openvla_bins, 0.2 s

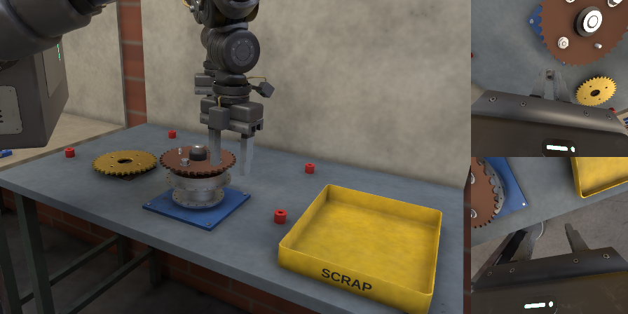R -11 12 727, -3 94 35, 80 24 -55, 59. L -53 -97 1015, -4 93 36, -99 1 -13, 16. Base. Camera 471, 3 -93 -36

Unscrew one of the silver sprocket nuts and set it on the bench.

121 116 167 128 122 126 124 156 123 153 126 192 153 0 128 128 128
